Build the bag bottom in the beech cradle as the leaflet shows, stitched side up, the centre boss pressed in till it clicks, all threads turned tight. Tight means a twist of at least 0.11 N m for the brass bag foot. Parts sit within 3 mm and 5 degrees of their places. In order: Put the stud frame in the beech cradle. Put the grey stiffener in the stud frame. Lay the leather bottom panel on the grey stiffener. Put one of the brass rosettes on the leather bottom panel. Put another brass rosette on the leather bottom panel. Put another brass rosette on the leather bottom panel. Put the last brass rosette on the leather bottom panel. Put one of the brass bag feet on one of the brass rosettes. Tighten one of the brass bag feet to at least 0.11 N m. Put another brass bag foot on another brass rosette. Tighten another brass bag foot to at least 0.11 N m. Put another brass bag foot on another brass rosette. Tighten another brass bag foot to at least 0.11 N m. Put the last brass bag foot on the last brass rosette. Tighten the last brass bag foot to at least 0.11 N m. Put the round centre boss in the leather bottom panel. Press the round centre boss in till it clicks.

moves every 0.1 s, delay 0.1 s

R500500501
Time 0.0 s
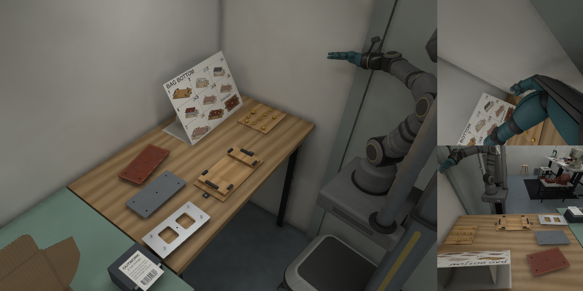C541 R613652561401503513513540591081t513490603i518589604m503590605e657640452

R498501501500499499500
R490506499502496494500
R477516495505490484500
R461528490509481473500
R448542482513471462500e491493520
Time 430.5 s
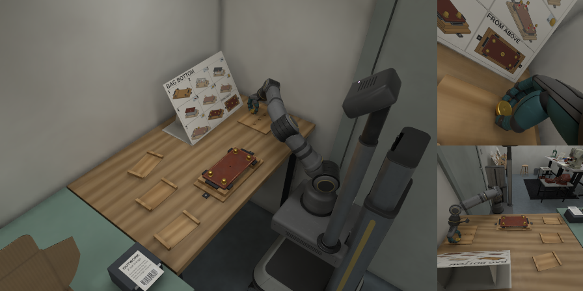C541 R545747603500600500454500589024t513520604i520557606m505557605e564698503

R499488498500499500500
R497481492500497500500
R494477482499494500500
R490477467499490500500
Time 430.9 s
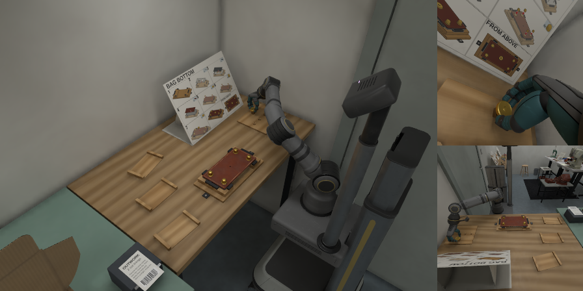C541 R545744602500600500453500588024t513520604i520557606m505557605e561701503

R486481454500487500500t499507499i499496499
R482487442500484500500
R480493436500483500500
R480496432499483500500
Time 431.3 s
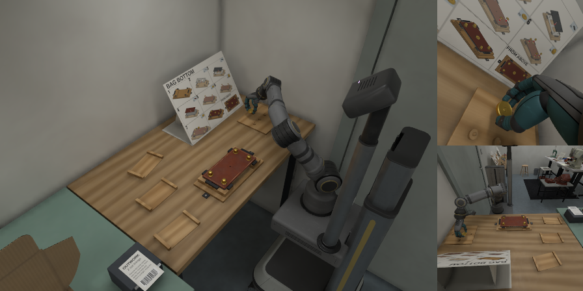C541 R540737587500600500440499580025t511520604i520557606m505557605e563695492

R479497431499483499500
R479497430499483499500
R479497430499482499500e517498451
R479496431499482500500e516503452
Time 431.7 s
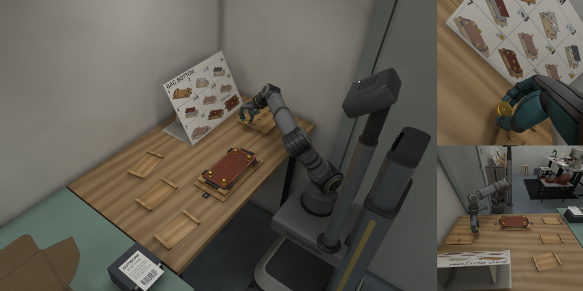C541 R533736564500600501426500567025t511520604i520557606m505557605e569691474

R479496431499482500500e515507454
R478496431499482500500t502508499m501497499e517509456
R478496430499482500500e518510458
R478496430499482500500e519511461
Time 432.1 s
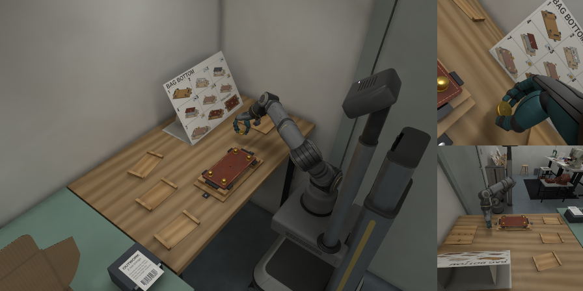C541 R526735541500600500414500551024t512520605i520557606m505557605e574692458

R479496430499483500500e520512463
R479497431499483500500e521513467
R479498432499483500500e521513470
R480498435499483500500e513519472
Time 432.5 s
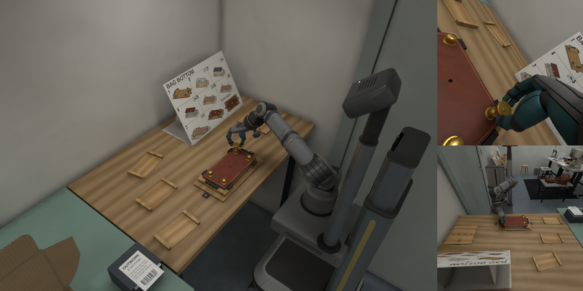C541 R520734521500600500406500535025t512520605i520557606m506557605e581696446

R482498443499485500500e504524474
R486499456499489500500e499523480
R491499471500492500500e497518487
R495500485e497510493
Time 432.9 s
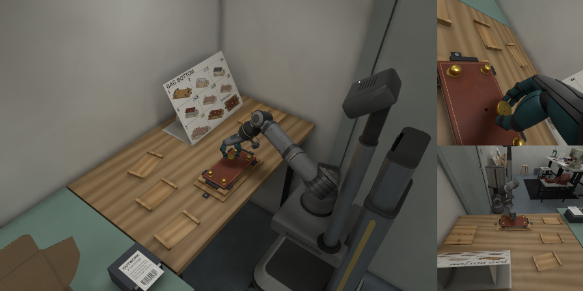C541 R514733502500600500402500519025t512520605i520557606m506557605e584703437

hold
hold
R500500501499500500500
hold
hold
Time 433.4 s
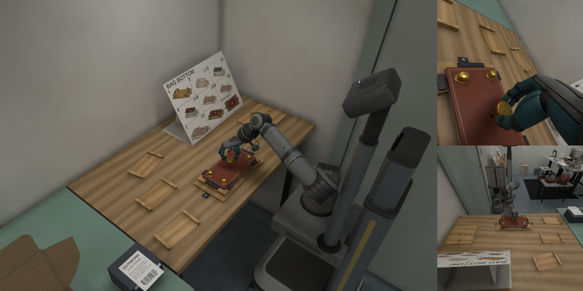C541 R513733498500600500401500515025t512520605i520557606m506557605e583706435

R500500502
R500502502
R501503502
R501505502
R501505501
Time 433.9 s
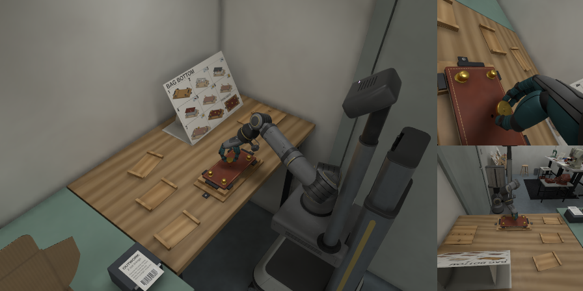C541 R513734498500600499401500515025t512520605i520557606m506557605e583705435

R500506501
R500506501
R500507502
R501507502
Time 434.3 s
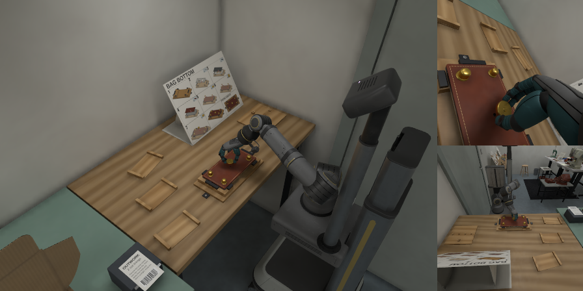C541 R513736498500600500401500515025t512520605i520557606m506557605e583706435

R501507502
R501507502
R500507502
R500506502
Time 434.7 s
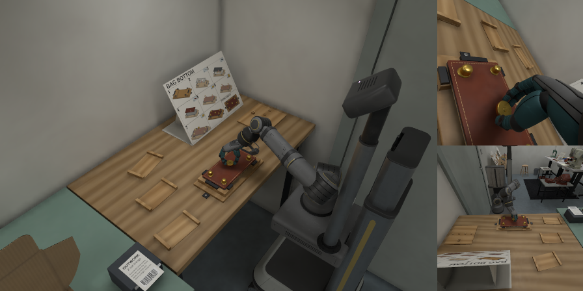C541 R513738498500600500401500515025t512520605i520557606m506557605e584706435

R500505501
hold
R500503501
R500503501
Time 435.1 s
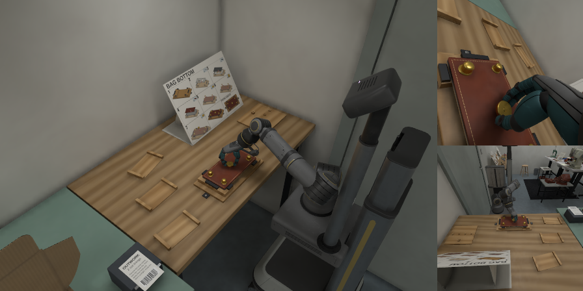C541 R513740498500600500401500515025t512520605i520557606m506557605e584706435

R500504501e498504499
R500499501
hold
hold
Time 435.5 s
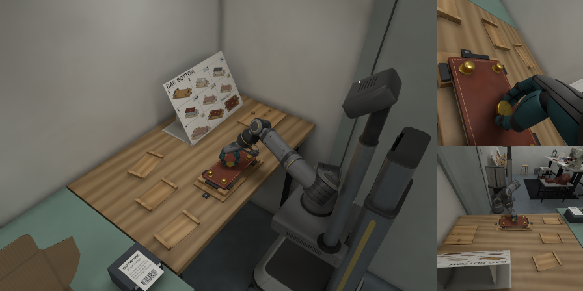C541 R513740498500600500401500515024t512520605i520557606m506557605e583707434

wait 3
R500499501
R500498501
R500497501
R499497501500500499500
